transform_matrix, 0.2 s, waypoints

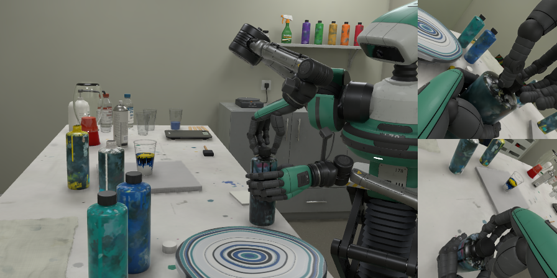R 410 -240 190, 0 -1 -100, -4 -100 1, 21, tips 0 31 122, 26 65 126, 4 69 126, -12 61 121, -28 63 110. L 410 -265 119, 12 -98 -17, -99 -12 1, 38, tips 15 -19 123, 22 -72 124, 4 -72 124, -12 -76 121, -27 -82 109. Camera 1379 197 433, -83 -52 -20, -53 85 3
right matrix: 0.999 -0.037 0.004 0.410 -0.037 -0.999 -0.010 -0.240 0.004 0.010 -1.000 0.190; gripper: 0.021; thumb: 0.000 0.031 0.122; index: 0.026 0.065 0.126; middle: 0.004 0.069 0.126; ring: -0.012 0.061 0.121; little: -0.028 0.063 0.110
left matrix: 0.026 -0.992 0.121 0.410 -0.168 -0.124 -0.978 -0.265 0.986 0.005 -0.169 0.119; gripper: 0.038; thumb: 0.015 -0.019 0.123; index: 0.022 -0.072 0.124; middle: 0.004 -0.072 0.124; ring: -0.012 -0.076 0.121; little: -0.027 -0.082 0.109

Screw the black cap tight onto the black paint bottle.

right matrix: 1.000 0.015 0.004 0.409 0.015 -1.000 -0.010 -0.240 0.004 0.010 -1.000 0.190; gripper: 0.024; thumb: 0.002 0.029 0.122; index: 0.025 0.067 0.126; middle: 0.004 0.071 0.125; ring: -0.012 0.064 0.121; little: -0.028 0.066 0.110
left matrix: 0.029 -0.991 0.129 0.411 -0.168 -0.132 -0.977 -0.266 0.985 0.007 -0.170 0.119; gripper: 0.024; thumb: 0.016 -0.037 0.120; index: 0.021 -0.062 0.123; middle: 0.004 -0.068 0.123; ring: -0.012 -0.072 0.120; little: -0.027 -0.080 0.109
